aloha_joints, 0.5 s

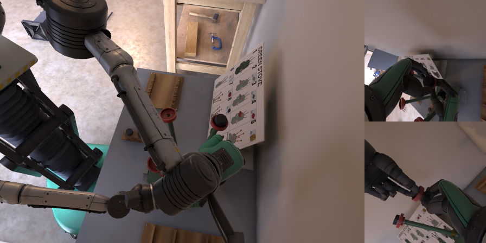R joints 34 -6 -35 47 123 -18 -10, 602 161 346, 12 99 5, 97 -11 -20, 0, tips 17 50 121, 24 55 126, 6 45 120, -10 43 56, -22 42 51. L joints 81 -6 -74 22 35 -101 89, 615 142 397, -19 7 -98, -38 -93 1, 27, tips 15 -25 125, 24 -67 126, 6 -67 126, -10 -40 66, -21 -39 60. Torso joints 451. Base. Camera 633 -29 883, -26 42 -87, 84 55 2
[1.406, -0.109, -1.294, 0.391, 0.605, -1.759, 1.552, 0.28, 0.015, -0.025, 0.125, 0.024, -0.067, 0.126, 0.006, -0.067, 0.126, -0.010, -0.040, 0.066, -0.021, -0.039, 0.060, 0.602, -0.110, -0.602, 0.817, 2.154, -0.317, -0.180, 0.00, 0.017, 0.050, 0.121, 0.024, 0.055, 0.126, 0.006, 0.045, 0.120, -0.010, 0.043, 0.056, -0.022, 0.042, 0.051, 0.451, 0.000, 0.000, 0.000]

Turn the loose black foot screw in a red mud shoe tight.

[1.344, 0.247, -1.315, 1.003, 0.712, -1.653, 1.287, 0.07, 0.020, -0.067, 0.106, 0.021, -0.046, 0.118, 0.006, -0.049, 0.117, -0.010, -0.040, 0.064, -0.021, -0.039, 0.056, 0.584, -0.076, -0.608, 0.857, 2.152, -0.307, -0.159, 0.00, 0.021, 0.081, 0.101, 0.019, 0.032, 0.115, 0.005, 0.036, 0.115, -0.010, 0.043, 0.056, -0.022, 0.042, 0.051, 0.450, 0.000, 0.000, 0.000]
